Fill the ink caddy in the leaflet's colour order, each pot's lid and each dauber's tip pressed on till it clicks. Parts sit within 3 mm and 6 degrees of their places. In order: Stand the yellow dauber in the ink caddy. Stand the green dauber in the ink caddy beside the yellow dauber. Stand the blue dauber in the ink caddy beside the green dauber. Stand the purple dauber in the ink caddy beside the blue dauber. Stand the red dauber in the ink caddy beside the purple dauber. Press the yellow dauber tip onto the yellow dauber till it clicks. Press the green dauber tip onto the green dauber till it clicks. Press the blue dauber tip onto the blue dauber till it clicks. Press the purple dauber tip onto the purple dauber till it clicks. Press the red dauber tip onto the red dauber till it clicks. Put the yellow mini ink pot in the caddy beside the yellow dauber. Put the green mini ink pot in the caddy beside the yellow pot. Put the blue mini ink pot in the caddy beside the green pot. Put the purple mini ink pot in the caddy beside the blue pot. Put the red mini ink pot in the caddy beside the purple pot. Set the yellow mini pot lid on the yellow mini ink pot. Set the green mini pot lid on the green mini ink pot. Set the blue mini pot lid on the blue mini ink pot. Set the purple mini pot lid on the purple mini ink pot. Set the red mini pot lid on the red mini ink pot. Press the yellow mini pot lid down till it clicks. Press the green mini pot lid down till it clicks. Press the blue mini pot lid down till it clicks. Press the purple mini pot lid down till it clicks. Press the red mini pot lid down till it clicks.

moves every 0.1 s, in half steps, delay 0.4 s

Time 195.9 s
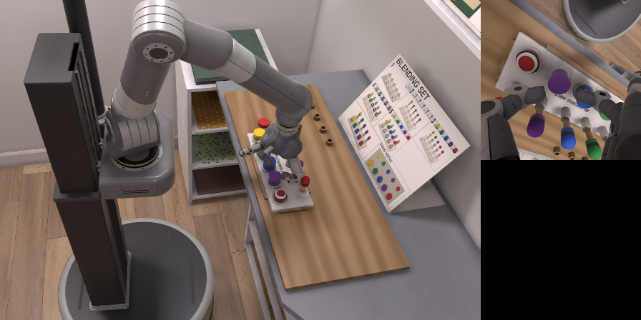C547 R542757484498600502430497571043t500465657i530614666m500532659r470609670e468631456

R492472598500466500500i500505496r500508493
R490484601500464500500i500505496
R490496601501464502500i500504496r500503497
R492504600501464502500
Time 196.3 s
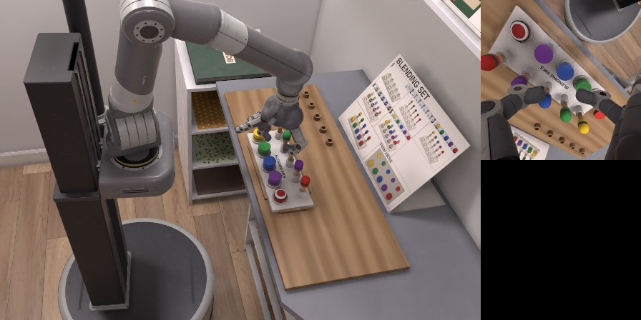C547 R541743499498600502418497557044t500465657i530618663m500532660r470617664e461627466

R492516598502464499500i500503497
R490526599502466499500i500505496
R491540592502468499500i500503497
R495554584502470499500i500503497
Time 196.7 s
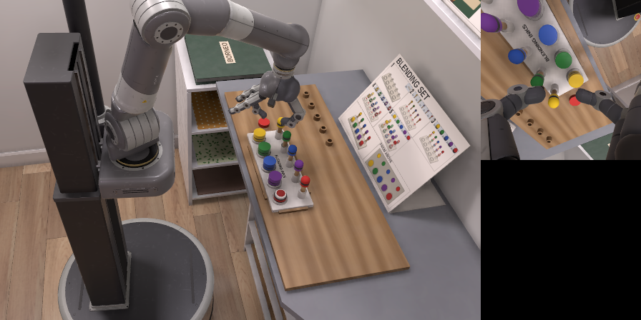C547 R539740521497600500406497533044t500465657i530622659m500532660r470624658e467628468

R494562565502478499500
R495566543502484499500
R497556520
R500540506502498499500
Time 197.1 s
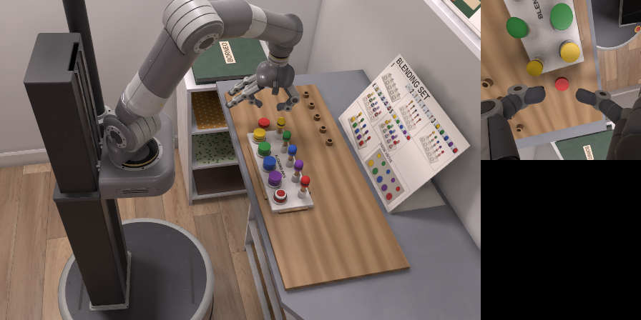C547 R537747542497600500400497508044t500465657i530624658m500532660r470624657e483634470

R500520500
hold
hold
hold
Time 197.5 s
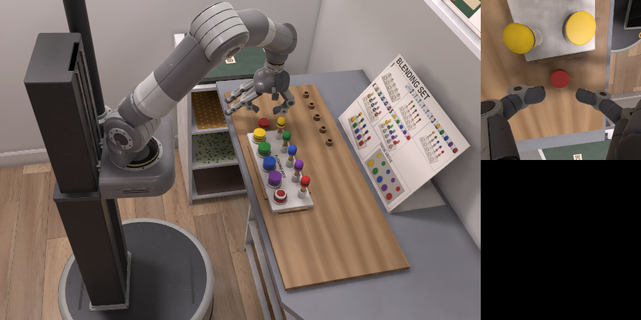C547 R536760550496600500400496498044t500465657i530625657m500532660r470624657e497641475

R500530500t500499500m500502500
R498558501
R501554502
R500532500
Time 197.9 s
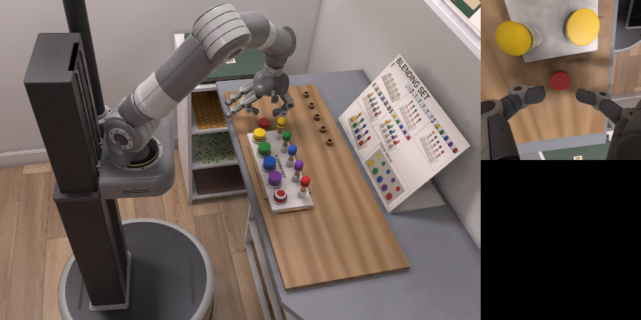C547 R536762550497600500400497498044t500465657i530625657m500532660r470624657e498642475

R497514499
hold
hold
hold
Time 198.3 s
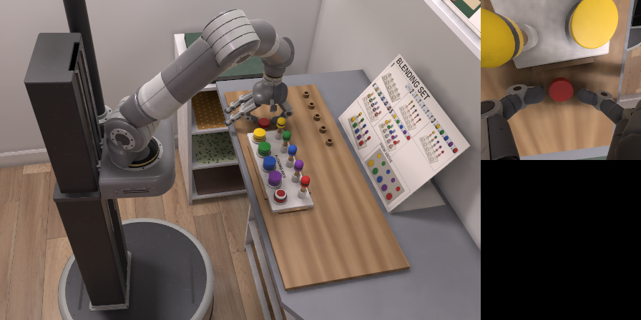C547 R536772550497600500400497498046t500465657i530625657m500534660r470624657e503646477

Rt500507500m500492500
R500502500t500501501i500499501m500496499
Rt500509498i500495505m500484495r500495504
Rt500505500i500500501m500495500r500501500
Rt500502500m500500501
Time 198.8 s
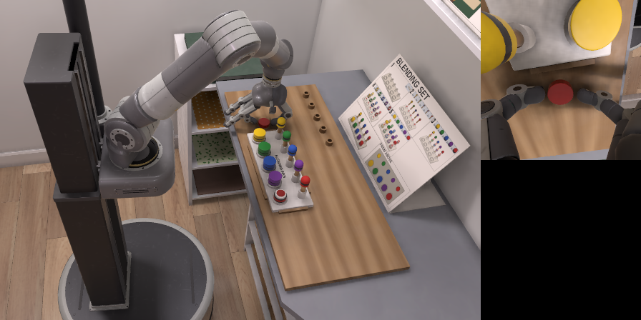C547 R536773550497600500400497498046t500465657i530625657m500534660r470624657e504646477

Rt500507497i500500499m500490496r500499501
Rt500514493i500496504m500477487r500493506
Rt500519490i500492506m500469482
R500488500t500518491i500492506m500472484r500492506
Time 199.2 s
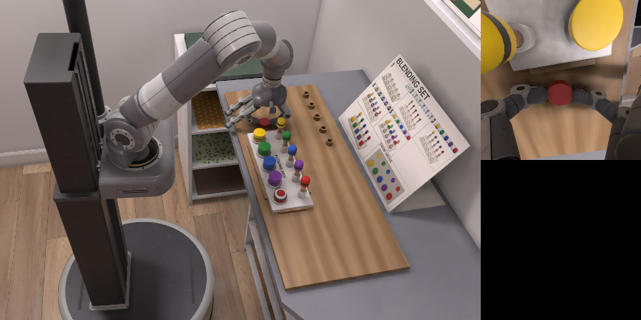C547 R536773550497600500400497498034t500469658i530623658m500527659r470623658e504646477

R500474500t500519492i500492506m500472486r500492506
R500456500t500518492i500492505m500473487r500492506
R501442497t500517493i500492505m500474488r500492505e471478486
R502422484500504500500t500516493i500492505m500476488r500492505e455470479
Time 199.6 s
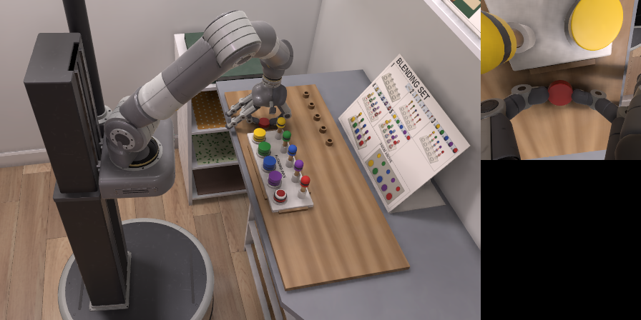C547 R536773550497600500400497498032t500470657i530617664m500526658r470618662e504646477

R505410468500508500500t500514494i500492505m500477489r500492505e438462475
R506418444500516500500t500513494i500492504m500479490r500492505
R510434423498524501500i500495502m500480491r500492504
R511452408499528503500t500512495i500497501
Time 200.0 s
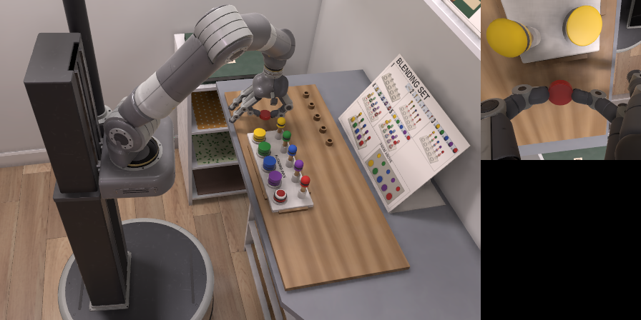C547 R536762550497600500400497498031t500471657i530607670m500526659r470609669e499643475

R511468399499528503500i500496502m500481492
R512480394498530501500i500496502r500496502
R512488394500530500500t500511495
R512496394500530500500m500482491r500497501
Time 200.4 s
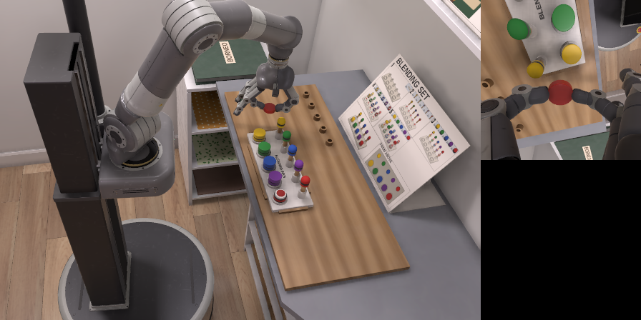C547 R538745536498600501401498512032t500471657i530599674m500526659r470599674e483634469

R511502392498530501500m500482492
R514508393498530501500
R513514396498530501500t500511496
R511520397498530501500
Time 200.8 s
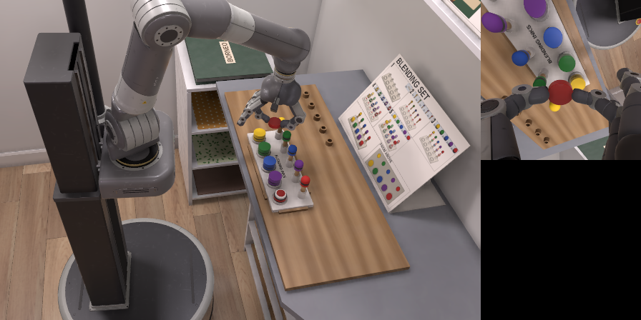C547 R540741513498600502406497534032t500471657i530595676m500526659r470595676e468629466

R511526399498530501500
R511536408500528500500
R510542416500524500500
R507546441497516499500
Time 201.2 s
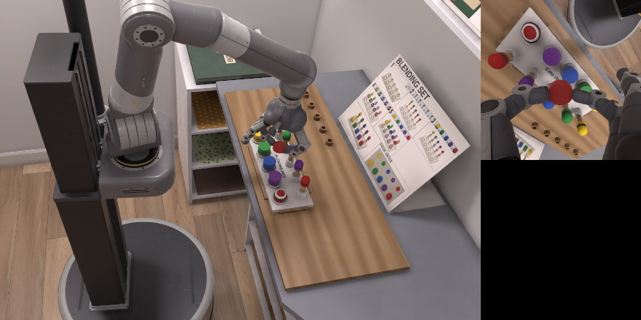C547 R543743490497600502416497555032t500471658i530595676m500526659r470594676e462628463

R503542469497510499500
R500530489
R501516497
hold
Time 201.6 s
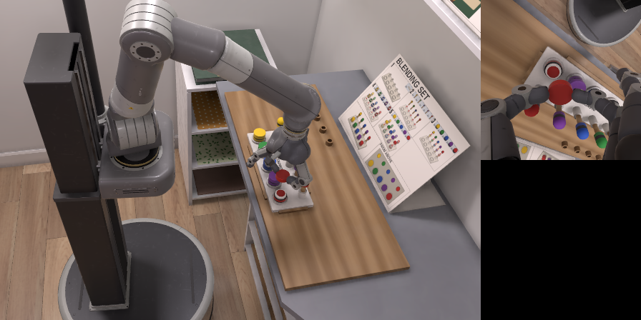C547 R545752470497600503429496570032t500471658i530595676m500526659r470594676e463630455

hold
hold
R500502500
R501506502
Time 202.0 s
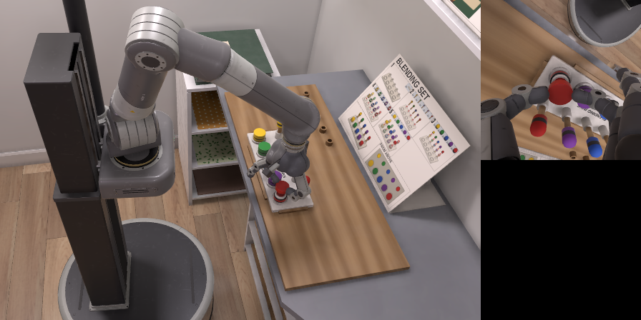C547 R545758468498600503431497572032t500471658i530595676m500526659r470594676e467633451

R501510502
R503510501
R500510500e506506487
R500508500
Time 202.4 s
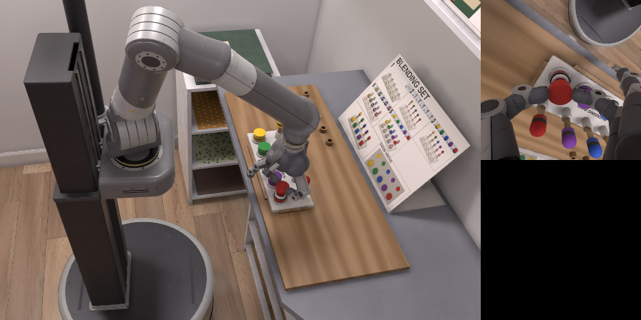C547 R546758468498600502431497572032t500471658i530595676m500526659r470594676e467633451

R499508498
R500510500
R500510500
R500510500
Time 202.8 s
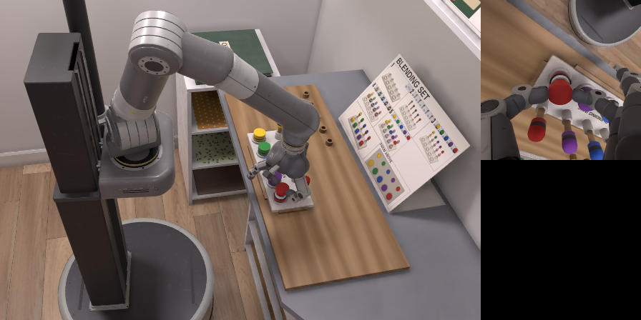C547 R546760468498600502431497572032t500471658i530595676m500526659r470594676e468634450

R500508500
R500508500
R498508501
R498510501
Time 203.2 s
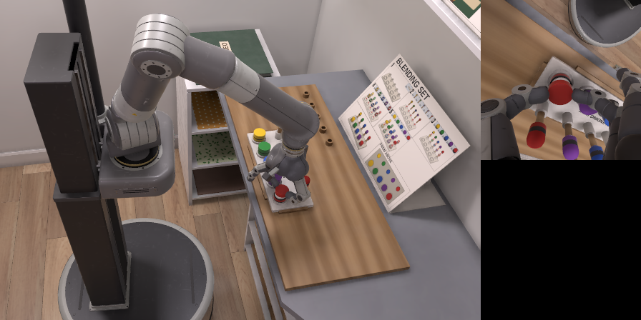C547 R546762468498600502431497572032t500471658i530595676m500526659r470594676e469635448

R500508500
R502504499
R500500500
hold
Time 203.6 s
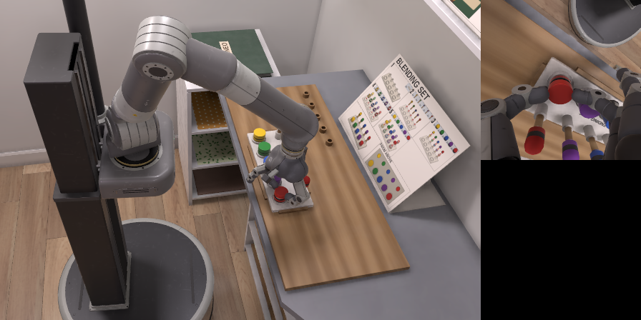C547 R546764468498600502431497572032t500471658i530595676m500526659r470594676e470635448

hold
hold
hold
hold
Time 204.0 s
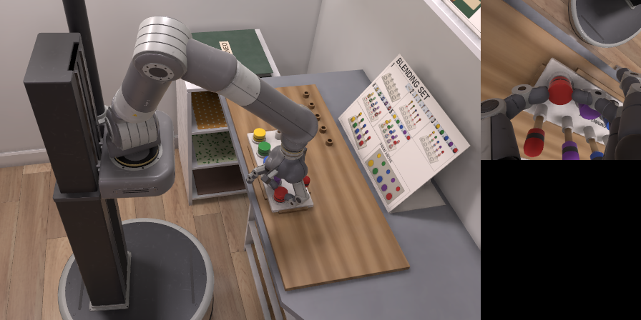C547 R545764468498600502431497572032t500471658i530595676m500526659r470594676e471635448

R503500501t500506498m500489496
R503498501t500501500m500499500
Rt500499500m500501500
Rt500497500m500502500
Rt500496500m500503500
R500496500t500496500m500503500
R500478500t500496500
